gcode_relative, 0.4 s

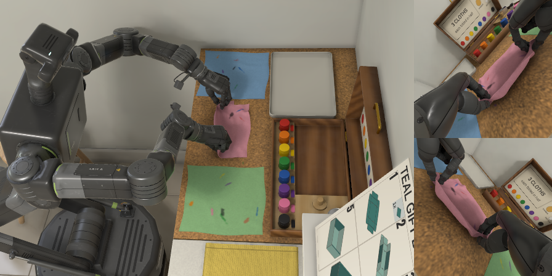R 530 102 19, 14 0 -99, 92 38 13, 0, tips 16 41 123, 24 56 125, 6 55 125, -10 43 56, -22 41 51. L 525 294 29, 14 0 -99, -95 28 -14, 0, tips 15 -36 126, 25 -49 125, 8 -51 127, -10 -43 56, -22 -42 51. Base. Camera 713 -1015 1433, -12 63 -77, 99 10 -8

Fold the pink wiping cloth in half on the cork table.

T1 G91 G1 X3.3 Y0.9 Z14.6 A0.2 B-1.0 C0.0 S0.3
T2 G91 G1 X3.2 Y-0.7 Z15.0 A0.0 B-0.8 C0.0 S0.0
